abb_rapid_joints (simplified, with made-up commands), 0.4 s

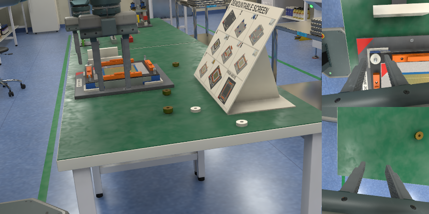R joints 92 74 -90 116 -89 91 -47, 494 -445 129, 0 0 -100, 100 -2 0, 52. L joints 87 41 -95 134 -97 86 9, 432 161 69, 0 0 -100, 99 11 0, 47. Torso joints 661. Base. Camera 449 -1375 385, 15 93 -33, 98 -19 -7
T_ROB_R: MoveAbsJ [91.6,74.3,-89.8,115.9,-88.9,91.3,-47.4], v10, fine, tool0;
T_ROB_R: g_MoveTo 51.8;
T_ROB_L: MoveAbsJ [86.9,41.4,-95.5,133.8,-97.0,86.3,8.8], v10, fine, tool0;
T_ROB_L: g_MoveTo 46.7;
Set_torso [661.0];
Set_base [0.0,0.0,0.0];

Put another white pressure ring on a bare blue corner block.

T_ROB_R: MoveAbsJ [90.0,57.7,-90.1,96.7,-90.2,89.9,-45.8], v300, fine, tool0;
T_ROB_L: MoveAbsJ [92.7,56.8,-94.1,132.8,-90.2,87.8,-8.0], v300, fine, tool0;
Set_torso [659.7];
